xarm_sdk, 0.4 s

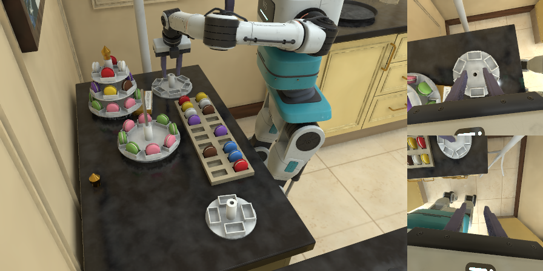R 240 -179 249, 0 0 -100, 0 -100 0, 50. L 486 -43 68, 8 -33 -94, -98 -21 -1, 44. Base. Camera 472 1120 707, -7 -76 -64, -99 10 -1
right.set_servo_cartesian([240.1, -179.5, 248.8, -179.8, -0.1, 0.0])
right.set_gripper_position(332)
left.set_servo_cartesian([485.8, -43.2, 68.0, -179.6, -19.7, -77.9])
left.set_gripper_position(292)
base.move(0.0, 0.0, 0.0)

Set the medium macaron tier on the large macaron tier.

right.set_servo_cartesian([240.1, -179.2, 248.7, -179.8, 0.0, 0.0])
left.set_servo_cartesian([486.1, -43.2, 36.8, -179.6, -19.7, -77.8])
